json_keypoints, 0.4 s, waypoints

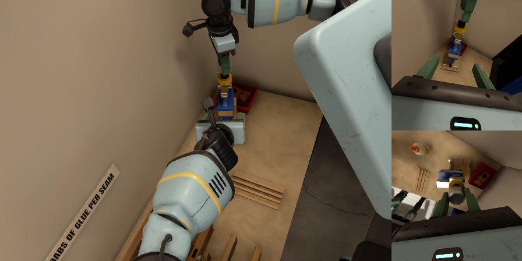R 641 -233 316, -1 -1 -100, 75 -66 0, 37. L 551 -87 286, 44 -75 -49, -86 -51 2, 80. Base. Camera 238 327 903, 45 -43 -78, -80 -58 -13
{"right": {"points": [642.5, -232.2, 436.4, 619.7, -214.2, 316.5, 662.3, -252.0, 316.3]}, "left": {"points": [498.0, 3.0, 344.9, 507.9, -112.7, 286.5, 593.4, -61.6, 284.7]}, "base": [0.0, 0.0, 0.000]}

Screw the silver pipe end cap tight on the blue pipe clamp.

{"right": {"points": [642.2, -232.1, 435.5, 615.6, -210.2, 315.3, 667.9, -256.6, 315.6]}, "left": {"points": [498.5, 3.0, 344.6, 508.4, -112.6, 286.3, 593.9, -61.5, 284.5]}, "base": [0.1, 0.1, 0.000]}
